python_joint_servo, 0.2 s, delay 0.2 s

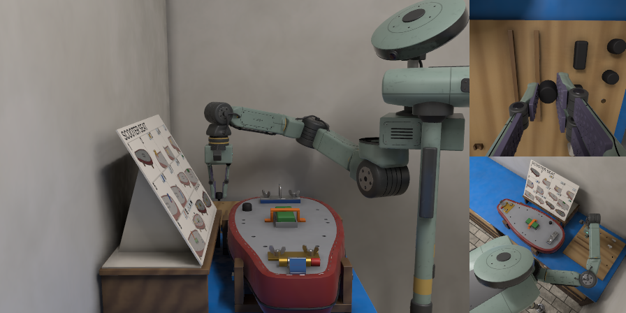R joints 48 104 -75 100 -74 101 -55, 713 40 108, 1 0 -100, 93 36 1, 21. Torso joints 557. Base. Camera 68 1431 451, 39 -91 -15, -92 -39 -2
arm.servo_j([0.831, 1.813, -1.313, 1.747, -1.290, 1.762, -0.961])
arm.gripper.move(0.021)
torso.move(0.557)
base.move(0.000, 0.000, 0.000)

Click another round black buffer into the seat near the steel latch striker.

arm.servo_j([0.925, 1.872, -1.169, 1.982, -1.120, 1.795, -0.758])
arm.gripper.move(0.010)
